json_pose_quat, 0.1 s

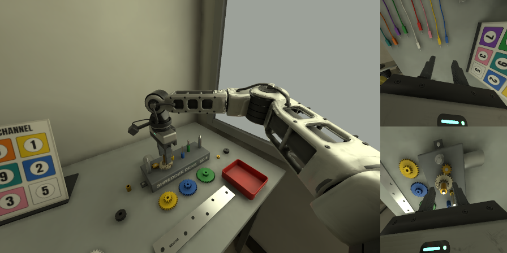R 493 -116 94, 0 0 -100, 98 20 0, 42. L 382 366 182, 0 1 -100, 98 -21 0, 40. Base. Camera 122 -40 413, 79 -39 -47, -44 -90 0
{"right": {"position": [0.493, -0.116, 0.094], "rotation": [0.000, 0.633, 0.774, -0.001], "gripper": 0.042}, "left": {"position": [0.382, 0.366, 0.182], "rotation": [0.004, -0.777, -0.630, -0.002], "gripper": 0.040}, "base": [0.000, 0.000, 0.000]}

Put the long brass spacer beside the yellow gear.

{"right": {"rotation": [0.001, 0.632, 0.775, -0.001], "gripper": 0.002}}
